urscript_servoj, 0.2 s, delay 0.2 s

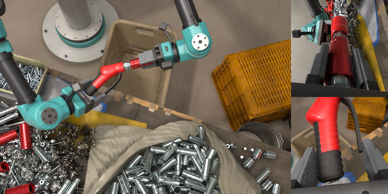R joints 8 73 49 -139 -84 -129, 799 -99 887, -21 89 -41, 96 27 9, 65. L joints 3 73 34 55 96 -17, 783 93 921, -23 -95 -20, 3 20 -98, 33. Camera 1161 -100 1828, -27 15 -95, 43 90 2
servoj([0.1476, 1.2753, 0.8492, -2.4235, -1.4733, -2.2510]) # right
rq_move(78) # right
servoj([0.0443, 1.2758, 0.5864, 0.9612, 1.6801, -0.3052]) # left
rq_move(165) # left

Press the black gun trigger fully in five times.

servoj([0.1462, 1.2755, 0.8508, -2.4291, -1.4776, -2.2396]) # right
rq_move(40) # right
servoj([0.0436, 1.2820, 0.5782, 0.9684, 1.6881, -0.3068]) # left
rq_move(191) # left
